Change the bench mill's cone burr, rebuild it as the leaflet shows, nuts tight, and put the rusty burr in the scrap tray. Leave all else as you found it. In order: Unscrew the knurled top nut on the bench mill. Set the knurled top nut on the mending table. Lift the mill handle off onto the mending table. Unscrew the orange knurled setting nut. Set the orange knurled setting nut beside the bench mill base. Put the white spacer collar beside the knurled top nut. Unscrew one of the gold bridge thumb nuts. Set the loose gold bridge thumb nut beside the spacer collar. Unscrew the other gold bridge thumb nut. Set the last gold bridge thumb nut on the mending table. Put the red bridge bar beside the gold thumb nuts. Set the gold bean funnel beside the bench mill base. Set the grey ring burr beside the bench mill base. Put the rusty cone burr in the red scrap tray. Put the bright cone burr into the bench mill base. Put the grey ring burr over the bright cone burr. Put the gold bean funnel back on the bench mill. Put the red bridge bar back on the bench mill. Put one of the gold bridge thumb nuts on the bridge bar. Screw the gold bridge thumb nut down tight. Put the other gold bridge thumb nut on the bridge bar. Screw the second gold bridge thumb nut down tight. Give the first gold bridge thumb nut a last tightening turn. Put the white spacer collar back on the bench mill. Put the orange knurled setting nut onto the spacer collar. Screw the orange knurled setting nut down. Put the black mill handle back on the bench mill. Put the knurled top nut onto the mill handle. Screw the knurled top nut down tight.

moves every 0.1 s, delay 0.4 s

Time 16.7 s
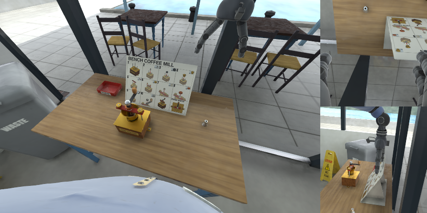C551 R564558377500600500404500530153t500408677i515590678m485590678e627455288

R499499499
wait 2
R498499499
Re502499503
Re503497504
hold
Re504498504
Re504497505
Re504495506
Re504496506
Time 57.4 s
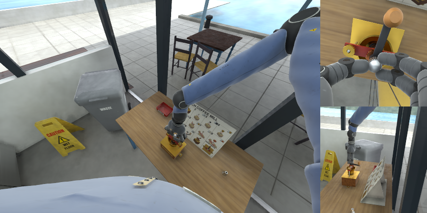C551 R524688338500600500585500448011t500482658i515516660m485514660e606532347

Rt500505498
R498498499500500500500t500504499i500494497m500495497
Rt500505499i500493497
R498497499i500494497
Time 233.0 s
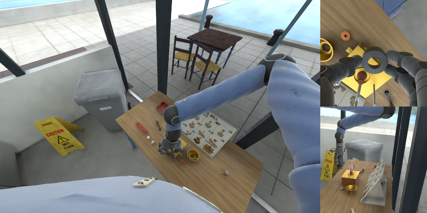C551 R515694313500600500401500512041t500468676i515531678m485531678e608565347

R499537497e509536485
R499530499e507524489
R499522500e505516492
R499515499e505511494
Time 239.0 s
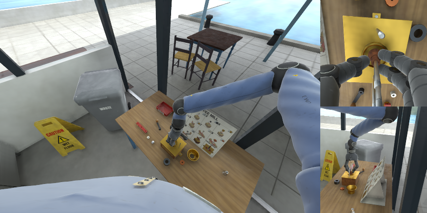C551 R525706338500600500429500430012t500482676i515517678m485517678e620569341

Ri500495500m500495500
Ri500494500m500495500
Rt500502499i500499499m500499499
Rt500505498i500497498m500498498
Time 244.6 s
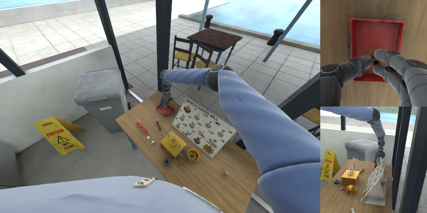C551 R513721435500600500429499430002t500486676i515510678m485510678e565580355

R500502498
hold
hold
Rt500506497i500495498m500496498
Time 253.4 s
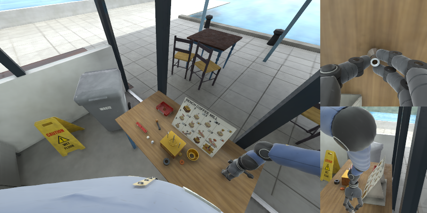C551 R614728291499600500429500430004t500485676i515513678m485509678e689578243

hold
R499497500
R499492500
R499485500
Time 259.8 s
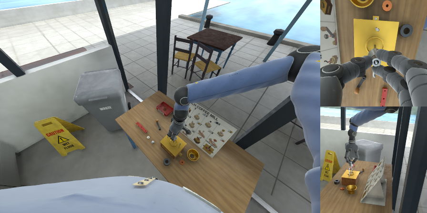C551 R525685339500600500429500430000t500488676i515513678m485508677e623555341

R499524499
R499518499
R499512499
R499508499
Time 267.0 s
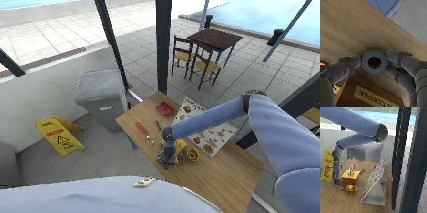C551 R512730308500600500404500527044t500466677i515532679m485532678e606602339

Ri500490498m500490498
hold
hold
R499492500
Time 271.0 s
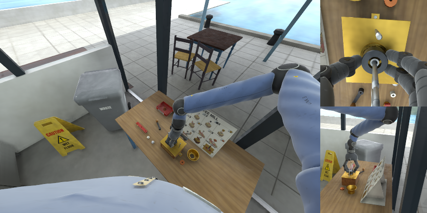C551 R525706338500600500428500430041t500468676i515531678m485531678e621571341

hold
R499500499
hold
hold
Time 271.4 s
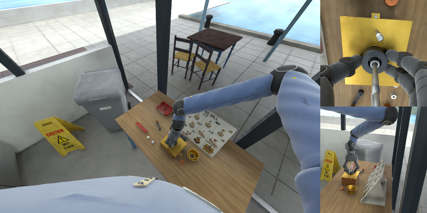C551 R525708338500600500428500430041t500468676i515531678m485531678e621572340

Rt500506499i500495499m500495499
Rt500501500i500499500m500499500
R499499499t500499500i500502500m500502500
R499498499t500498500i500503500m500503500
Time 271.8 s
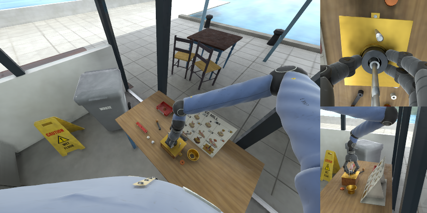C551 R525708338499600500428499430041t500468676i515531678m485531678e621573340

Rt500497500i500504500m500504500
R499496500t500494500i500507500m500506500
R499493500
R499489500
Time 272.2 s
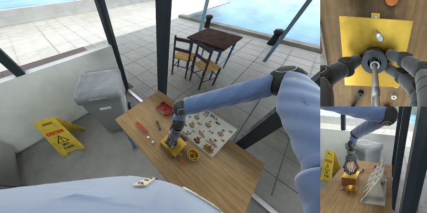C551 R525708338499600500428499430045t500466677i515532678m485533678e621573340

R499480499
R499471499e503477501
R499461499
R498453500
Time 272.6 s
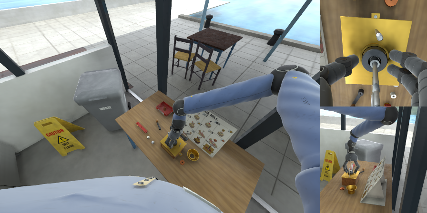C551 R525706338499600500428499430056t500460677i515539678m485538678e621572340

R498447500
R499446499e504458498
R499455499
R498469499
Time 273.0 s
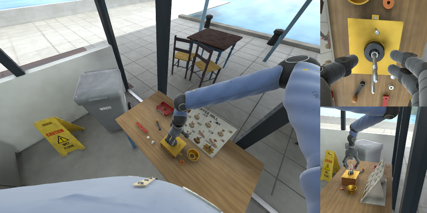C551 R525693338499600500428500430057t500460677i515540678m485539678e622563341

R498484499
hold
hold
hold
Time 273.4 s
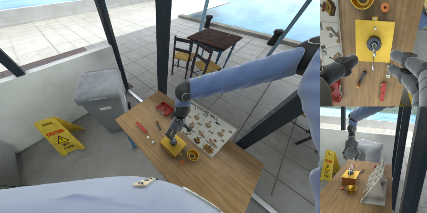C551 R525674338499600501428500430058t500460677i515540678m485539678e623547340

R502495498t500496500i500503500m500504500
R505491495t500488500i500512500m500512500
R514494491t500480500i500519500m500520500
R522503486i500516500
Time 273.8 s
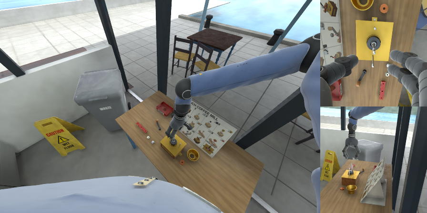C551 R525672338500600500428500430058t500460677i515540678m485539678e624545340

R530514482
R534522480e533515478
R536529479
R535534478
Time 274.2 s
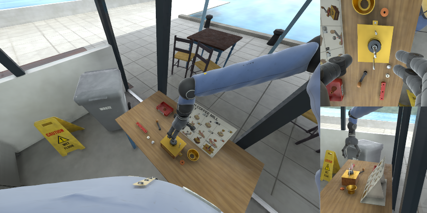C551 R530670336500600500428500430087t500444677i515554678m485554679e627543338

R534539478
R533541480
R528542483e525530473
R522541486
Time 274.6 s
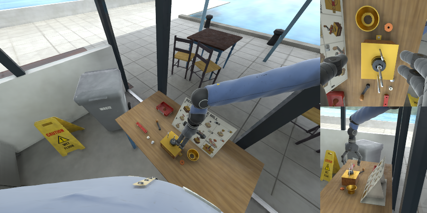C551 R544680327499600500428499430098t500439677i515559678m485559678e640549330

R514536491
R509530494
R504521497501500499500
R501514497
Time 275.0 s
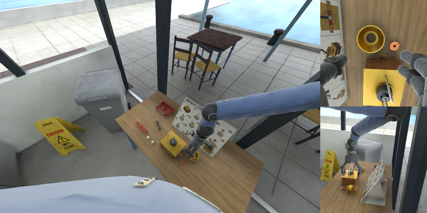C551 R556698320499600499428499430098t500439677i515559678m485559678e652563318

R499506499
hold
hold
hold
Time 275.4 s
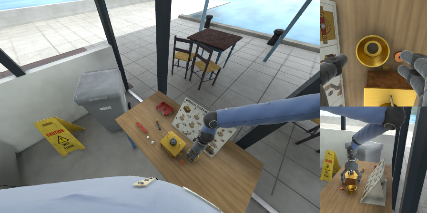C551 R560710318500600500428500430098t500439677i515559678m485559678e655572313

hold
R498509500
R497520500e498514499
R497526499e497517499
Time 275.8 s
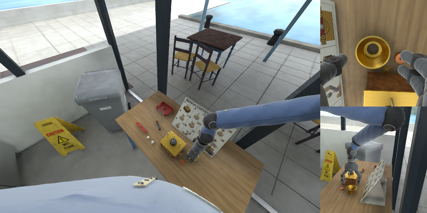C551 R561711318500600500428500430098t500439677i515559678m485559678e655574313

R497523500
R498517500
R499511499
R499505498
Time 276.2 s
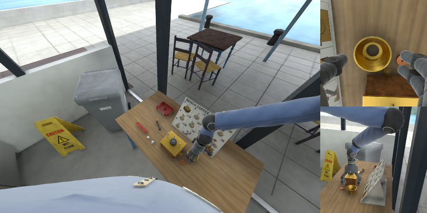C551 R560716318500600500428500430098t500439677i515559678m485559678e654577314

hold
hold
hold
Rt500506500i500495500m500495500
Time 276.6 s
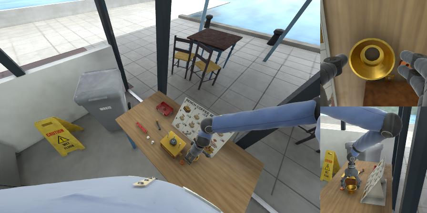C551 R560724318500600500428500430098t500439677i515559678m485559678e653583313

hold
hold
Rt500497500i500495500m500495500
Ri500495500m500495500
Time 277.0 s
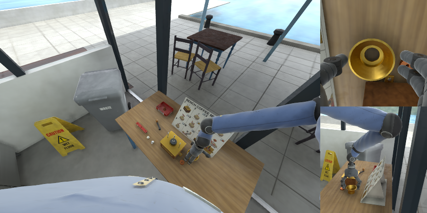C551 R560724318500600500428500430098t500439677i515559678m485559678e653583313

Ri500495500m500495500
Ri500495500m500495500
Ri500495500m500495500
Ri500495500m500495500
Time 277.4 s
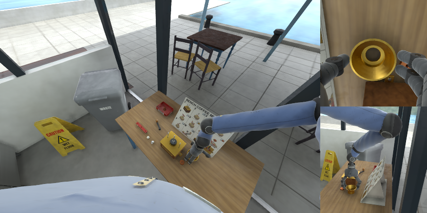C551 R560724318500600500428500430089t500442677i515553678m485553678e653583313

Ri500495500m500495500
Ri500495500m500495500
Rt500502500i500499500m500499500
Rt500507500i500498500m500498500
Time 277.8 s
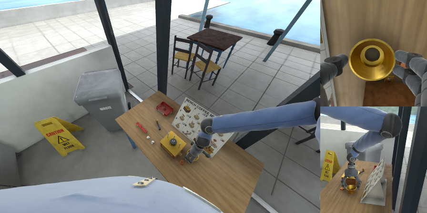C551 R560724318500600500428500430085t500440677i515548678m485548678e653583313

Rt500511500i500495499m500495499
Rt500512500i500493499m500493499
hold
Rt500511500i500491499m500491499
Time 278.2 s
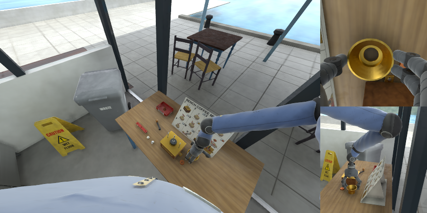C551 R560724318500600500428500430083t500440677i515545678m485545678e653583313

hold
hold
R499492500
R499484500
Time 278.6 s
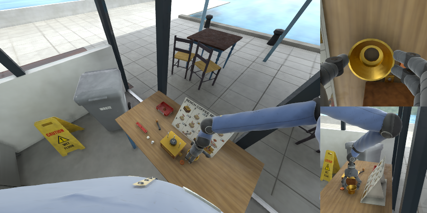C551 R560724318500600500428500430080t500442677i515545678m485545678e653583313

R498475500
R498467499e505477501
R497456500e505468503
R494448502e504462505
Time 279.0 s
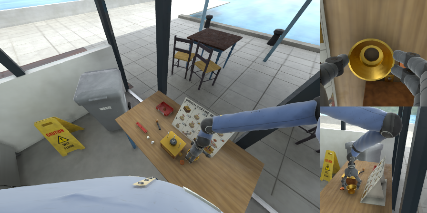C551 R560722318500600500428500430080t500442677i515545678m485545678e653582313

R490443505e498458509
R485440507e493457512
R478440510e487456517
R472443513e481457519
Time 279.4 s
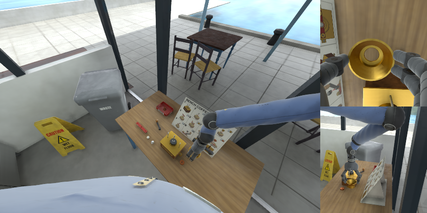C551 R559707318500600501428500430080t500442677i515545678m485545678e655573314

R466449517499499500500e473459523
R460455520e467466525
R454466523e462475527
R450475526e457482529
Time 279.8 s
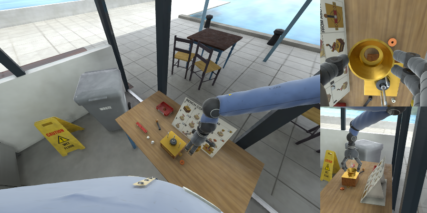C551 R553683322500600501428500430080t500442677i515545678m485545678e651556320

R454499524e460502527
R462522518e467522523
R478541509e480536514
R492547503e493539506
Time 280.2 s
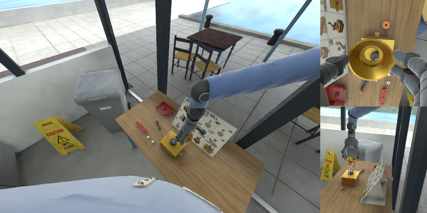C551 R536666331500600500429500430080t500442677i515545678m485545678e637540331

R500547498e502539500
R501534499
R500525498
R498516499
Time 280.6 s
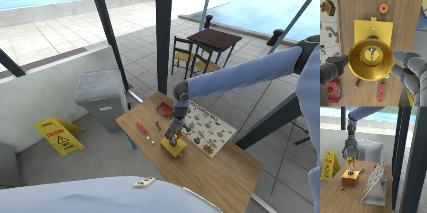C551 R524678337501600499429500430080t500442677i515545678m485545678e622546341

R498508499
hold
hold
hold
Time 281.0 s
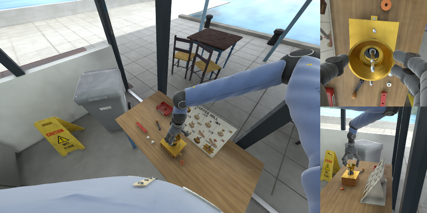C551 R524691337500600500429500430080t500442677i515545678m485545678e620559342

hold
R498500498
R498501497
R498503498
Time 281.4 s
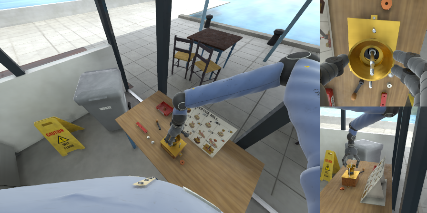C551 R524693337500600500429500430080t500442677i515545678m485545678e621561342

R499503499
R499503499
R499503499
R498503499
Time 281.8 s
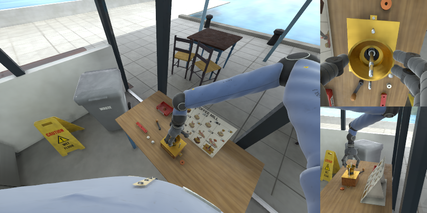C551 R524693337500600500429500430080t500442677i515545678m485545678e620561342

R498503500
R499503500
R499503500
hold
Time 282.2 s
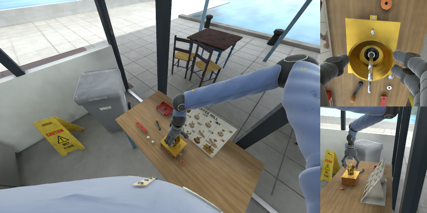C551 R524695337500600500429500430080t500442677i515545678m485545678e620563342

hold
hold
Rt500508500i500494499m500494499
R499498499t500503500i500498500m500498500
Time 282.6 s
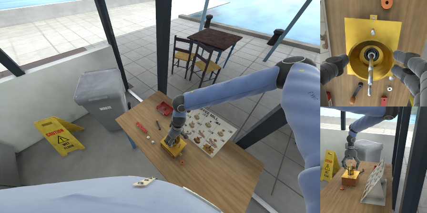C551 R524697337500600500429500430080t500442677i515545678m485545678e620564342

Rt500499500i500501500m500501500
R499497499t500498500i500502500m500502500
Rt500497500i500503500m500503500
R499496499t500496500i500504500m500504500
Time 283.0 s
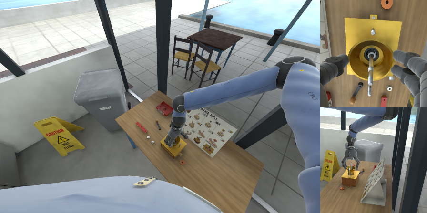C551 R524697337500600500429500430081t500442677i515545678m485545678e620565342

R499493500t500493500i500513500m500513500
R499489500t500497500
R499480499t500501500e501482500
R498470499t500504500e502475500
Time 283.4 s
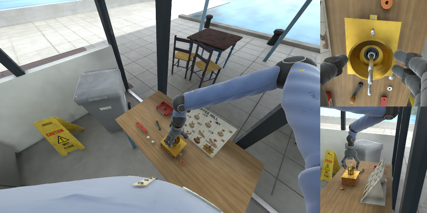C551 R524697337500600500429500430086t500439677i515548678m485548678e620564342

R498459499m500501500
R499454499
R499458499
R499470499
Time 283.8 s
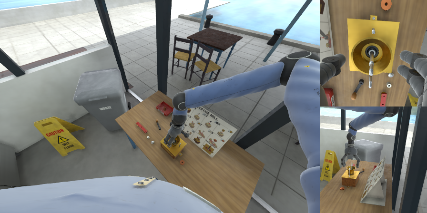C551 R524690337500600500429500430101t500436677i515559678m485559678e620560342

R499484500
hold
hold
hold
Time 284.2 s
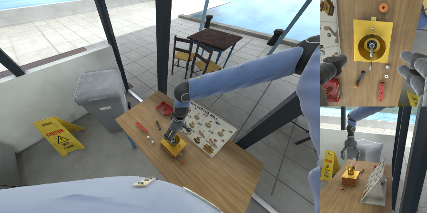C551 R524673337499600501429500430099t500438677i515560678m485560678e622547341

R495495501t500504500i500497500m500497500
R489491505t500512500i500489500m500489500e494493503
R480494511i500489500m500489500e485493508
R472500517t500508500i500489500m500489500
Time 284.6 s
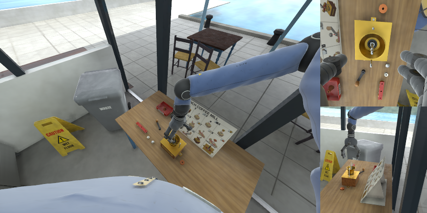C551 R524671337500600500429500430099t500438677i515560678m485560678e623544341

R463507523t500507500i500488500m500488500
R456513527t500511500i500488500m500488500
R452519530t500512500i500488500m500488500
R450522532t500512500i500487500m500487500e454519517
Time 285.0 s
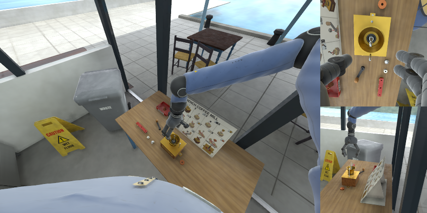C551 R518669340500600500429500430079t500449677i515550678m485550678e618542343

R449525532t500513500i500487500m500487500e451520516
R449527531t500505499i500496499m500496499e450524513
R450531530t500517495i500487496m500487496e452527510
R452533530t500504499i500497499m500497499e453529507
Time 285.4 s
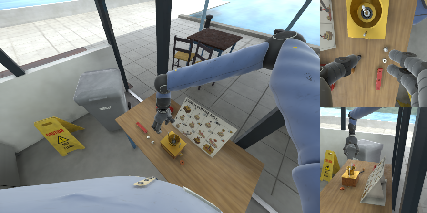C551 R501676352500600499429500430053t500461677i515536679m485536679e602548350

R454537529t500515495i500488497m500488497e451529505
R456539528t500496502i500503502m500503502
R461541524
R468541520
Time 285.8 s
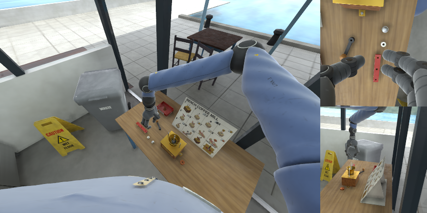C551 R481688366500600499429500430025t500476675i515523676m485523676e580557356

R477538514
R486533509e484532494
R493524505e494529494
R498516501e500524495
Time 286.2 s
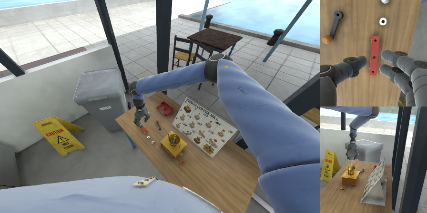C551 R464705377500600499429499430026t500475676i515523678m485524678e560569357

R500507500e502514497
R501502499
hold
hold
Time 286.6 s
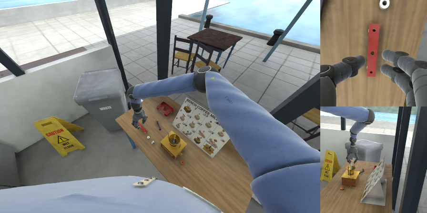C551 R458718381500600499429500430029t500474676i515525678m485525678e551582355

R499509499
R499519500
R499524500e497526493
R500521500e500529492
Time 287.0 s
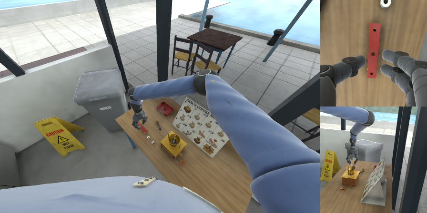C551 R458719381500600500429500430029t500474676i515525678m485525678e551585354

R501516499e502523493
R500510499
R500504499
hold
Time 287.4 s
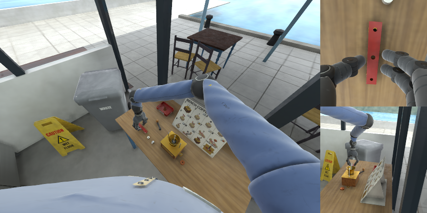C551 R458727381500600500429500430029t500474676i515525678m485525678e550591353

hold
hold
Rt500504500i500495500m500495500
hold
